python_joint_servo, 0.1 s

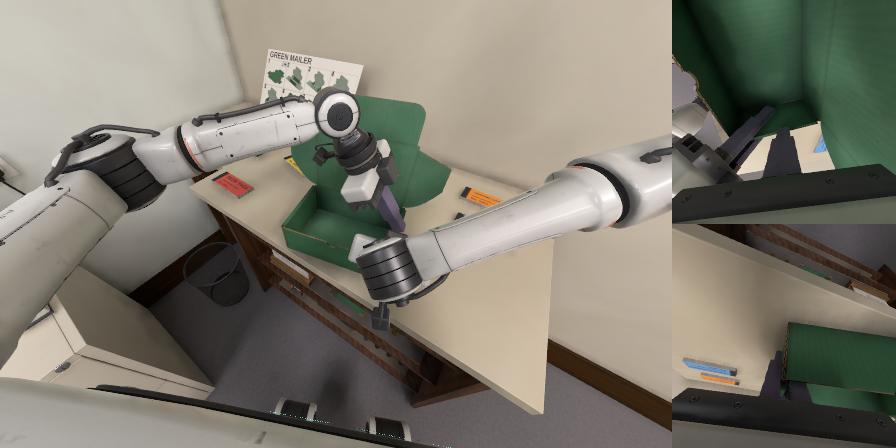R joints 101 13 -116 121 -128 89 -50, 458 -69 28, 65 -16 -74, 24 97 0, 9. L joints 84 20 -79 89 96 -70 -40, 478 -70 96, 1 -52 -86, 96 -23 15, 0. Torso joints 279. Base. Camera 145 12 447, 67 10 -74, 15 -99 0
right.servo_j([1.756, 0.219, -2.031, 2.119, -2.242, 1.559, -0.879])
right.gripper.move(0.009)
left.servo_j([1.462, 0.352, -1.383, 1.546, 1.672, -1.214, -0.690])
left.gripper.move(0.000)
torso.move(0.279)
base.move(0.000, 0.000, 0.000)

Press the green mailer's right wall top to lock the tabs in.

right.servo_j([1.759, 0.220, -2.028, 2.120, -2.239, 1.561, -0.879])
right.gripper.move(0.024)
left.servo_j([1.444, 0.342, -1.410, 1.529, 1.649, -1.214, -0.700])
torso.move(0.277)
